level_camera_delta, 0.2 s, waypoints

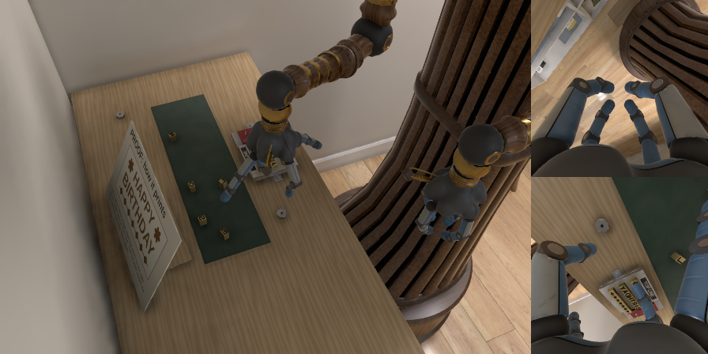R 24 958 778, 0 100 0, -59 0 81, 99, tips 0 -66 179, 146 0 157, 0 52 179, -146 0 157. L 420 970 635, 0 100 0, -42 0 91, 34, tips 0 27 179, 27 0 179, 0 -27 178, -27 0 179. Base. Camera 1844, 0 78 63, 100 0 0

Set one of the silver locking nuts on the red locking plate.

R508503471500495500478t500512499i500500500m500487491r501500501 L500500500500500500501t500500500i500500500m500499500r500500499 B500500500
